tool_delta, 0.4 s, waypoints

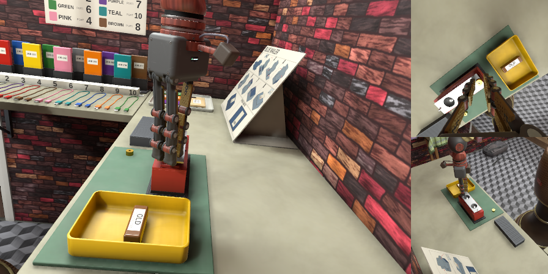R -35 188 436, -1 100 1, -54 0 -84, 22. Camera 286, 4 35 94, 99 -12 0

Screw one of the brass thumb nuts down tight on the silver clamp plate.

R501499500500500485484
